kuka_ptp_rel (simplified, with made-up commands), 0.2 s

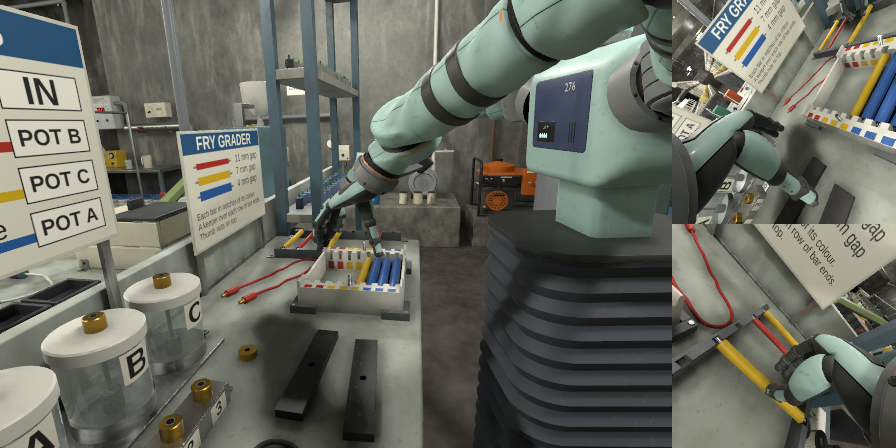R joints 70 65 -93 99 55 -56 100, 530 -289 939, 0 0 -100, 99 -16 0, 20, tips 13 23 105, 18 56 106, 3 55 105. L joints 90 72 -100 117 -131 43 -138, 472 185 1045, 0 0 -100, -88 48 0, 81, tips 13 10 103, 18 -89 104, 3 -90 105. Torso joints 349. Base. Camera 460 731 1229, 6 -96 -26, -100 -5 -4

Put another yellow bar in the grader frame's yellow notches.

R: PTP_REL {A1 -1.93, A2 -1.66, A3 0.14, A4 -2.00, A5 -2.31, A6 1.07, A7 0.59}
R: GRIP(22.6)
R: SET_index({index_x 0.0, index_y 1.0, index_z 0.0})
R: SET_middle({middle_x 0.0, middle_y 2.7, middle_z 0.0})
L: PTP_REL {A1 0.00, A2 -0.03, A3 -0.01, A4 -0.06, A5 0.05, A6 -0.02, A7 -0.04}
